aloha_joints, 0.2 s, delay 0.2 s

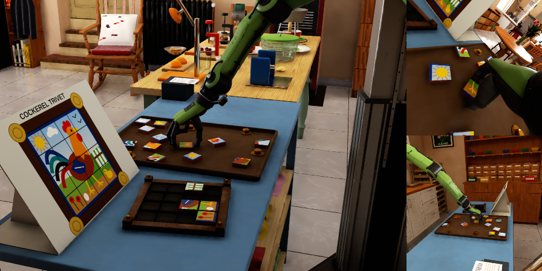R joints -46 53 51 -7 114, 35 -698 22, 0 0 -100, 26 -96 0, 55, tips 15 12 125, 23 82 126, 6 82 125, -10 40 66. Torso joints 867. Base. Camera 1417 -543 605, -93 -7 -37, -8 100 1
[-0.811, 0.925, 0.888, -0.128, 1.984, 0.57, 0.015, 0.012, 0.125, 0.023, 0.082, 0.126, 0.006, 0.082, 0.125, -0.010, 0.040, 0.066, 0.867, 0.000, 0.000, 0.000]

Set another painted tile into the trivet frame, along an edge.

[-0.811, 0.926, 0.889, -0.128, 1.985, 0.45, 0.015, 0.018, 0.125, 0.023, 0.075, 0.126, 0.006, 0.074, 0.125, -0.010, 0.040, 0.066, 0.867, 0.000, 0.000, 0.000]
